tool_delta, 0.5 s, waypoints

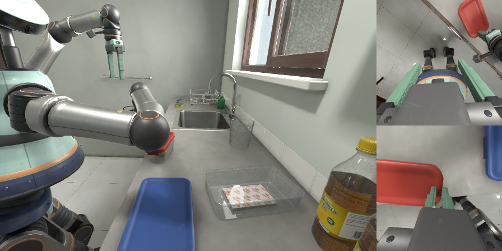R -140 321 644, 13 99 7, -24 10 -97, 11. L -305 53 776, 0 100 0, 71 0 -71, 80. Camera 404, 1 33 95, 100 -3 0

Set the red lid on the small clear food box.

R501492500494500499489 L500500500
